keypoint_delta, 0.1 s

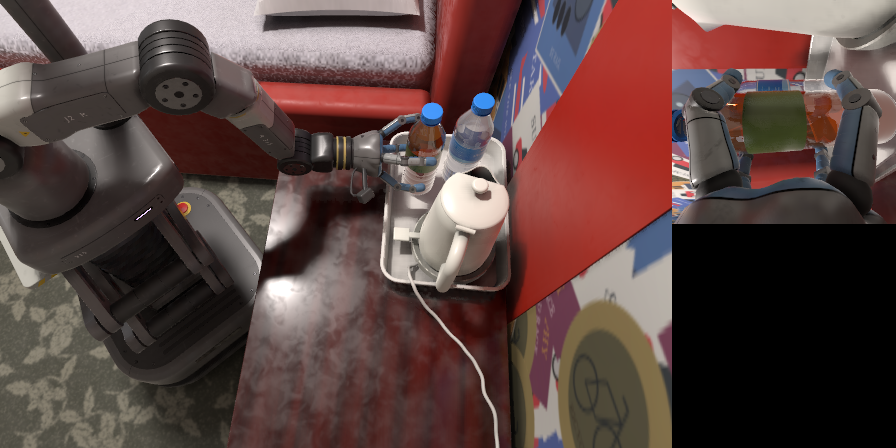R 115 700 448, 100 10 1, -8 71 70, 119, tips 0 -62 123, 61 0 124, 0 70 125, -63 0 124. Camera 810, -5 91 41, 100 6 0

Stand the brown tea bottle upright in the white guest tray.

R500500500500497497499503503t500498499i504500499m500498498r499500499
